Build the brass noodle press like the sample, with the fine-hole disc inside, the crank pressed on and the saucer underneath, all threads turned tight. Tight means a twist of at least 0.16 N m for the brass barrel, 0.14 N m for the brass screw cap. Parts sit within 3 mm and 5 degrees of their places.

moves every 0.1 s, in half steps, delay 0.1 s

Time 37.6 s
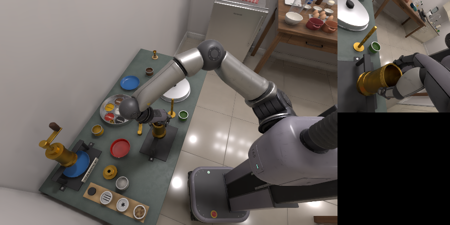C558 R494651332499600500598501521047t513510605i520570606m505570605r491536547e534583354

R501498498500638500500e519528569
R501498498499638497500e534542596
R501498498498638499500e551554615
R503498499498640499500
R503498499500640500500
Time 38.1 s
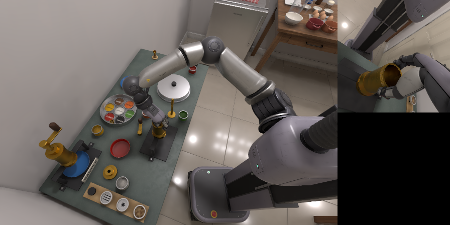C558 R494652332499600501568501427047t513510605i520570606m505569605r491536547e542590373

R503498499500640500500e588506584
R503498499498638499500
R503498499498638499500
R501498498498638499500e583462534
R501498496498638499500
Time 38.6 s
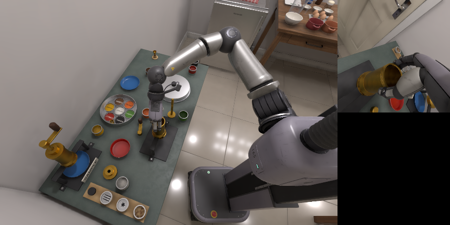C558 R494652332500600502472502404047t513510605i520570606m505570605r491536547e561589387

R501498496497622501500
R502498494497600501500e524370424
R502498494498584499500
R501498496500578500500
R501498498500580500500
